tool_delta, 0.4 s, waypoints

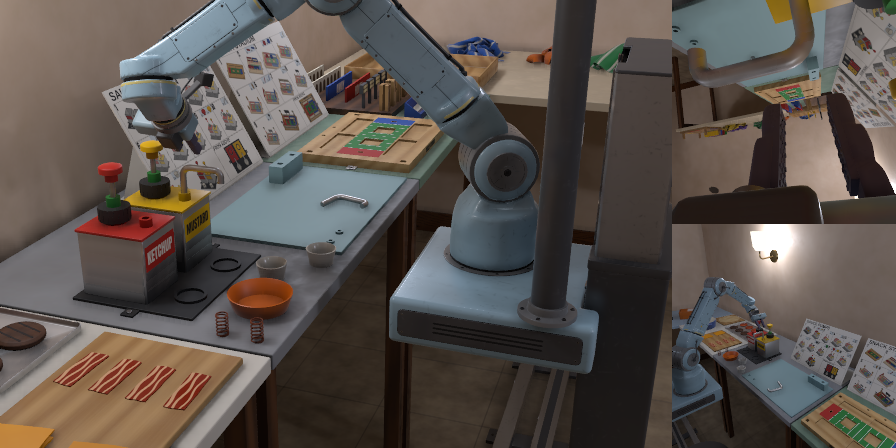R -253 469 1507, 22 75 62, -93 -3 37, 27. Base. Camera 688, 0 38 93, 100 1 0

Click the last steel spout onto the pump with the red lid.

R437458620501551509500 B500500500
